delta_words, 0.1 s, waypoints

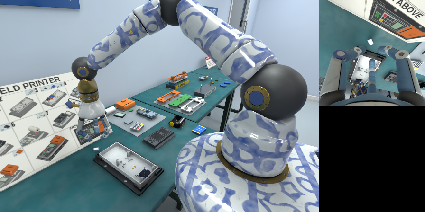R -230 395 527, -1 100 -1, 71 1 71, 35, tips 0 -26 146, 22 13 146, -22 13 146. Base. Camera 469, 1 45 89, 100 -2 0

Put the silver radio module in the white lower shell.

R left 9 up 2 away 6 cw 7 close 1t500500500i500500500m500500500 B500500500
